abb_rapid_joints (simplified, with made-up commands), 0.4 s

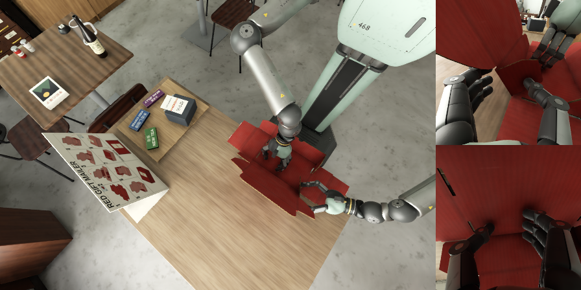R joints 78 20 -103 93 -63 -24 66, 543 -34 24, 25 10 -96, -6 99 8, 49, tips 0 -34 145, 23 33 147, 0 33 146, -23 33 146. L joints 32 44 -52 74 -34 33 119, 592 136 46, 33 -90 -28, -94 -34 0, 55, tips 0 37 145, 23 -36 146, 0 -36 147, -23 -36 146. Torso joints 769. Base. Camera 865 -19 894, -24 -28 -93, -64 77 -6
T_ROB_R: MoveAbsJ [78.0,20.3,-102.8,92.7,-62.6,-23.9,65.5], v10, fine, tool0;
T_ROB_R: g_MoveTo 49.4;
T_ROB_R: Set_thumb [0.0,-34.2,144.9];
T_ROB_R: Set_index [23.0,33.2,146.6];
T_ROB_R: Set_middle [0.0,32.8,146.4];
T_ROB_R: Set_ring [-23.0,32.8,146.5];
T_ROB_L: MoveAbsJ [31.6,44.3,-51.8,74.1,-34.3,33.2,119.5], v10, fine, tool0;
T_ROB_L: g_MoveTo 55.1;
T_ROB_L: Set_thumb [0.0,37.0,144.9];
T_ROB_L: Set_index [23.0,-35.9,146.4];
T_ROB_L: Set_middle [0.0,-35.8,146.6];
T_ROB_L: Set_ring [-23.0,-35.9,146.4];
Set_torso [769.1];
Set_base [0.0,0.0,0.0];

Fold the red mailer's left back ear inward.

T_ROB_R: MoveAbsJ [76.6,20.9,-103.6,91.8,-59.7,-23.9,62.9], v30, fine, tool0;
T_ROB_R: g_MoveTo 53.9;
T_ROB_R: Set_thumb [0.0,-38.3,146.7];
T_ROB_R: Set_index [23.0,37.2,148.4];
T_ROB_R: Set_middle [0.0,33.1,146.4];
T_ROB_R: Set_ring [-23.0,33.2,146.5];
T_ROB_L: MoveAbsJ [31.4,44.1,-51.8,74.3,-34.1,32.8,119.5], v10, fine, tool0;
T_ROB_L: g_MoveTo 47.5;
T_ROB_L: Set_thumb [0.0,32.8,144.8];
T_ROB_L: Set_index [23.0,-30.8,146.4];
T_ROB_L: Set_middle [0.0,-30.8,146.6];
T_ROB_L: Set_ring [-23.0,-30.9,146.4];
Set_torso [767.8];
Set_base [-0.1,-0.1,0.0];
